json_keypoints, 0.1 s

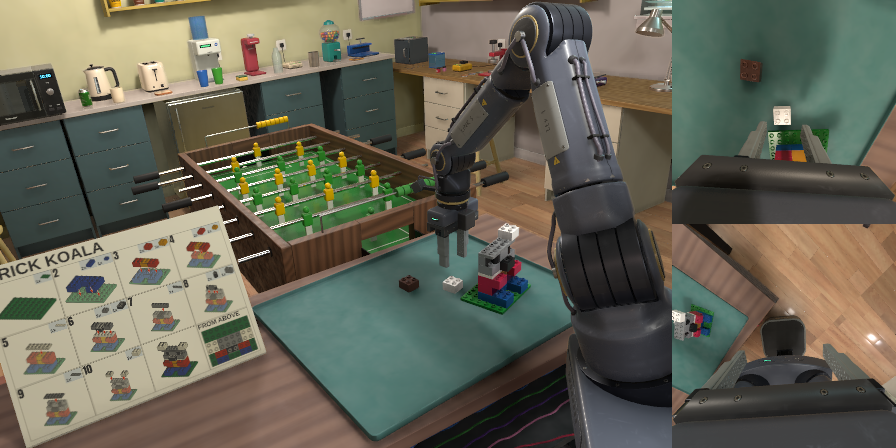R 376 -34 380, 0 0 -100, 0 -100 0, 110. L 392 436 83, 0 0 -100, 83 -55 0, 48. Base. Camera -637 341 642, 86 29 -41, 28 -96 -10
{"right": {"points": [376.1, -33.8, 499.8, 376.1, 31.1, 379.7, 376.1, -98.9, 379.9]}, "left": {"points": [392.7, 435.4, 203.4, 420.8, 416.8, 83.2, 363.9, 454.7, 83.5]}, "base": [0.0, 0.0, 0.000]}

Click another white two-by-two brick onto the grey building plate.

{"right": {"points": [376.1, -33.9, 499.7, 376.1, 31.1, 379.7, 376.1, -98.9, 379.7]}, "left": {"points": [392.2, 440.0, 185.2, 421.6, 423.9, 65.0, 361.6, 456.5, 65.4]}, "base": [-0.1, -0.1, 0.000]}
